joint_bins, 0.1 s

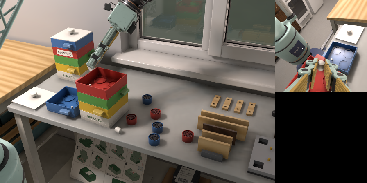R joints 16 36 105 13 81 50, 557 -70 218, -57 38 -73, 81 40 -43, 19. Torso joints 37. Base. Camera -321 -714 739, 76 39 -52, 44 -90 -3

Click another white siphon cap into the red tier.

136 135 129 135 135 97 0 128 128 128 128
